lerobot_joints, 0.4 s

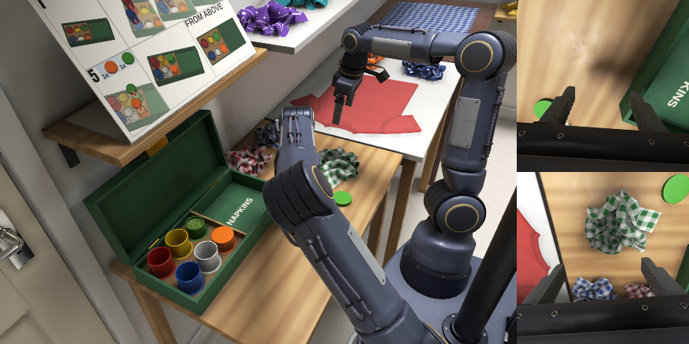R joints -21 5 -42 86 -13 76 -21, 410 -413 192, 13 0 -99, -1 100 0, 100. L joints -30 51 28 73 -34 80 -8, 422 -125 99, 0 0 -100, 95 30 0, 72. Torso joints 330. Base. Camera 94 556 802, 42 -65 -64, -87 -49 -8
{"right_j1.pos": -21.1, "right_j2.pos": 4.7, "right_j3.pos": -42.0, "right_j4.pos": 86.2, "right_j5.pos": -13.1, "right_j6.pos": 75.9, "right_j7.pos": -20.8, "right_grip.pos": 91, "left_j1.pos": -30.1, "left_j2.pos": 50.7, "left_j3.pos": 28.4, "left_j4.pos": 73.0, "left_j5.pos": -34.3, "left_j6.pos": 80.2, "left_j7.pos": -8.5, "left_grip.pos": 66, "t1.pos": 330.2, "forward.pos": 0.0, "left.pos": 0.0, "turn_left.pos": 0.0}

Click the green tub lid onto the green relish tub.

{"right_j1.pos": -21.2, "right_j2.pos": 4.7, "right_j3.pos": -42.0, "right_j4.pos": 86.2, "right_j5.pos": -13.1, "right_j6.pos": 75.9, "right_j7.pos": -20.8, "right_grip.pos": 91, "left_j1.pos": -39.4, "left_j2.pos": 56.4, "left_j3.pos": 28.0, "left_j4.pos": 68.4, "left_j5.pos": -33.5, "left_j6.pos": 80.3, "left_j7.pos": -0.3, "left_grip.pos": 66, "t1.pos": 330.1, "forward.pos": -0.2, "left.pos": -0.1, "turn_left.pos": 0.0}
